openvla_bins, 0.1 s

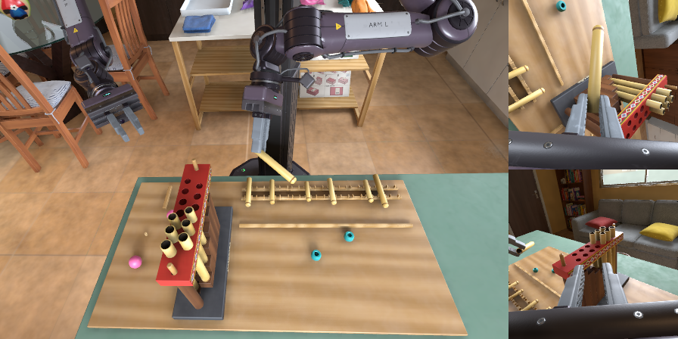R -263 -81 579, 62 68 -40, -79 50 -37, 23. L 10 -49 587, -11 98 16, -41 10 -91, 14. Base. Camera 662, -5 -65 -76

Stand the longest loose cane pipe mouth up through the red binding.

128 128 128 128 128 128 52 114 128 110 127 94 128 0 128 128 128
